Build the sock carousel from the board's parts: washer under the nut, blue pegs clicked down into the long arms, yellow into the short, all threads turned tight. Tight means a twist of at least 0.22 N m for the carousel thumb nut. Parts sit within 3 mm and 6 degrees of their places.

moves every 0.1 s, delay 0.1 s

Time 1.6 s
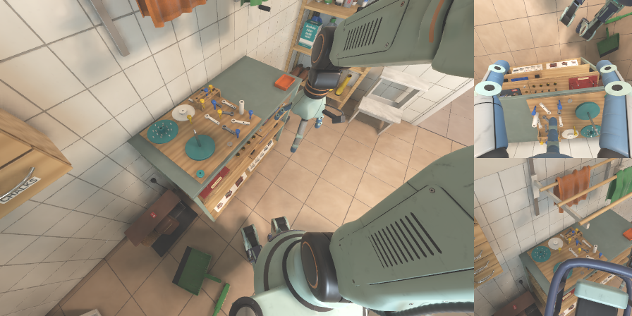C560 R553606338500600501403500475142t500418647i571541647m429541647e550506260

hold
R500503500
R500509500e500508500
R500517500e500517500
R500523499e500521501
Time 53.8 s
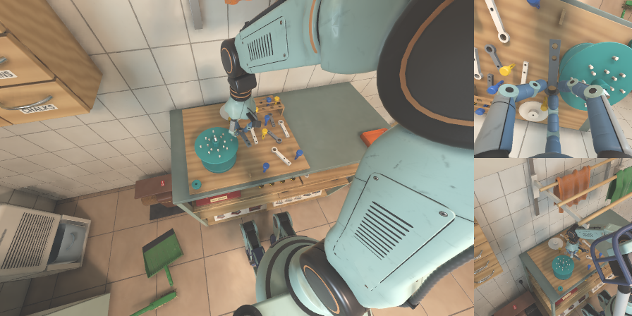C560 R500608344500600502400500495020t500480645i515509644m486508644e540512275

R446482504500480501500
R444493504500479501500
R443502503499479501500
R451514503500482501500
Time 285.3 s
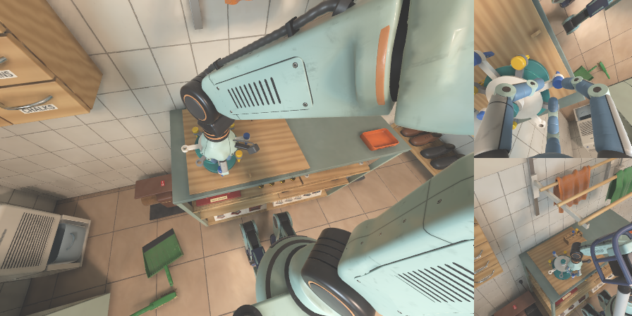C560 R493608312499600503430502428034t500475646i522512646m478513646e550506259

R527497552500492499500
R528499555501491499500t500499501
R529500556501491499500
R529500557500491500500
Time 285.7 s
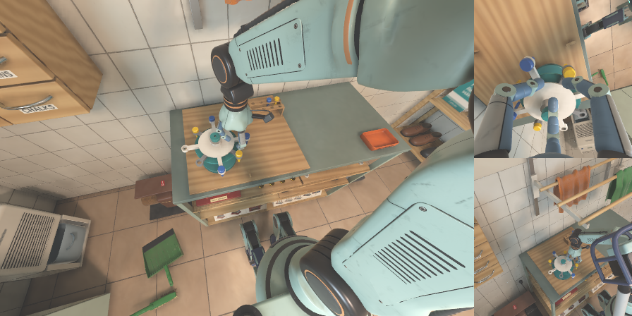C560 R505607335500600502440501420035t500475647i522513646m478513646e545508267

R529502557500491500500
R529504556501491499500
R529508555501491499500
R528511554501491499500
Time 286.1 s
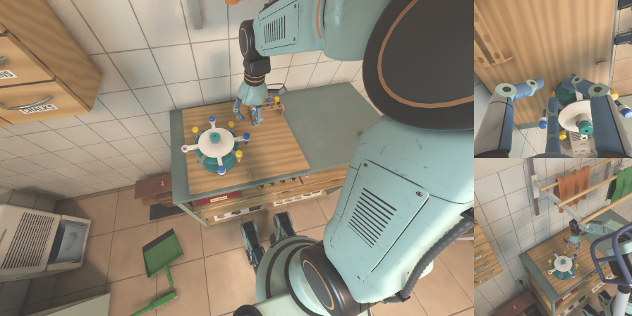C560 R518609360499600501452501412035t500474647i522513646m478513646e543515283

R528514555501491500500
R528516554501491500500
R529517555501492499500
R528517555501492499500
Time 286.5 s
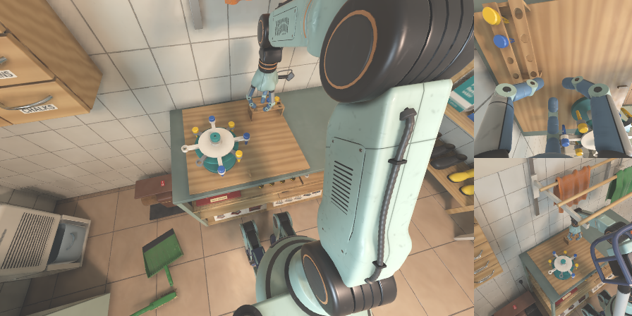C560 R530615384500600501464501407035t500474647i522513646m478513646e543528302

R527517552501491500500
R524517546501492500500
R517516533501495500500
R509514519501497500500
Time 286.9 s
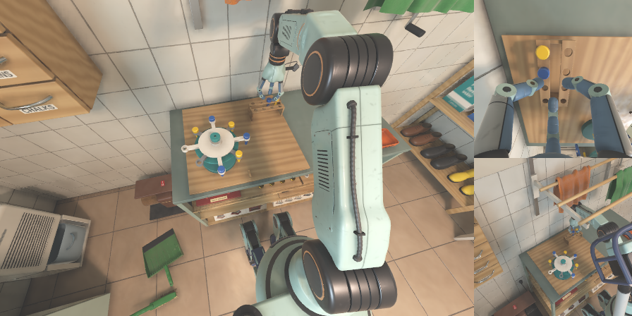C560 R540621403499600501474500403035t500474647i522513646m478513646e547545317

R503508508
R501503502
hold
hold
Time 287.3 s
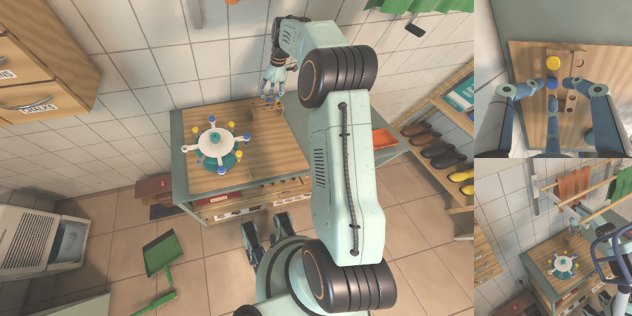C560 R541624405500600501475501403035t500474647i522513646m478513646e547547319

R500505501
R500510502
R500511501
R500510500
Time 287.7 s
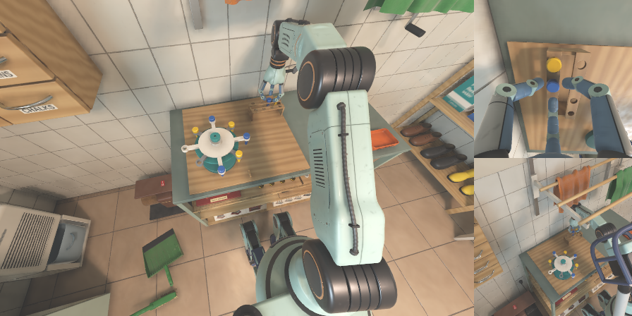C560 R541627406500600501475501403035t500474647i522513646m478513646e547549320

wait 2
R500500500
hold
Rt500506500i497498501m504498501
hold
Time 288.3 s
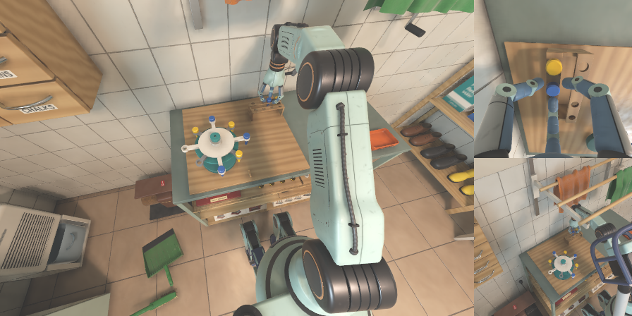C560 R541628406500600502475501403035t500475647i522513646m478513646e547549320

Rt500506500i496498500m504497500
Rt500506500i495497500m506496499
Rt500505500i495497500m506496499
Rt500506500i495498500m505497500
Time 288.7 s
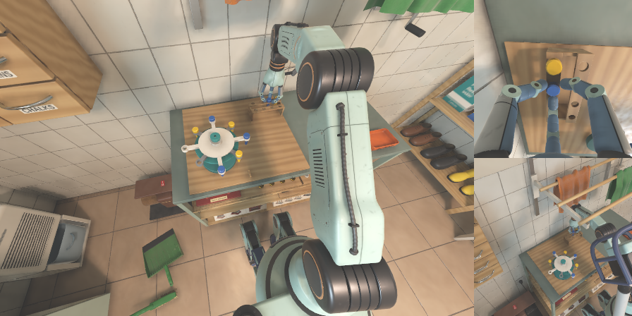C560 R541628406500600502475501403022t500483647i518510647m483510647e547549320

Rt500502499i499500499m502499499
Rt500505497i495497497m506497497
Rt500508496i491495495m510494495
Rt500509496i489494495m512493494
